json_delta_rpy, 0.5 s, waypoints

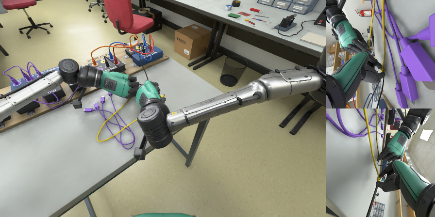R 502 11 41, 68 -47 -56, 61 79 6, 0, tips 13 37 124, 16 58 126, 7 45 64, -10 43 56, -22 42 51. L 574 99 13, 63 -51 -58, 60 80 -4, 0, tips 14 -38 124, 17 -59 127, 7 -44 63, -10 -41 57, -22 -41 52. Base. Head 0 40. Camera 162 -1 398, 64 0 -77, 0 -100 0

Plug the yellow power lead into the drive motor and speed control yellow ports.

{"right": {"position": {"x": -4.0, "y": 4.0, "z": 20.0}, "rotation": {"roll": 2.6, "pitch": 3.6, "yaw": 0.1}, "thumb": {"thumb_x": 1.9, "thumb_y": 10.2, "thumb_z": -2.9}, "index": {"index_x": 1.5, "index_y": -11.0, "index_z": -3.3}, "middle": {"middle_x": -0.1, "middle_y": -0.6, "middle_z": -0.4}, "ring": {"ring_x": -0.3, "ring_y": -0.2, "ring_z": -0.4}, "little": {"little_x": 0.4, "little_y": -0.1, "little_z": 0.3}}, "left": {"position": {"x": -5.0, "y": 5.0, "z": 20.0}, "rotation": {"roll": 3.1, "pitch": 3.5, "yaw": 0.2}, "thumb": {"thumb_x": 3.9, "thumb_y": -9.4, "thumb_z": -2.8}, "index": {"index_x": 1.5, "index_y": 16.0, "index_z": -5.2}, "middle": {"middle_x": 0.0, "middle_y": -1.0, "middle_z": -0.8}, "ring": {"ring_x": 0.1, "ring_y": -0.9, "ring_z": -0.9}, "little": {"little_x": 0.4, "little_y": 0.0, "little_z": -0.3}}, "base": {"forward": -0.1, "left": 0.0, "turn_left": 0.0}, "head": {"pan": 0.2, "tilt": -0.1}}
